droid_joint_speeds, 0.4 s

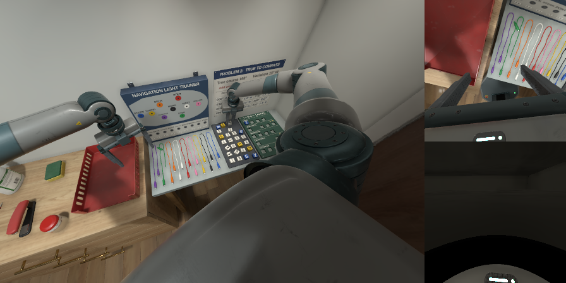R joints 61 70 -92 83 79 -57 50, 532 -602 32, 6 -4 -100, -55 -84 0, 25. L joints 86 14 -95 98 -95 84 -95, 560 -21 222, 0 0 -100, 0 -100 0, 128. Torso joints 856. Base. Camera 110 -53 751, 43 -39 -81, -67 -74 0

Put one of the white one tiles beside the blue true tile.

[0.01, 0.23, 0.04, 0.07, 0.10, -0.01, -0.29, 1.00, 0.00, 0.00, 0.00, 0.00, 0.00, 0.00, 0.00, 0.00, 0.000, 0.000, 0.000, 0.000]
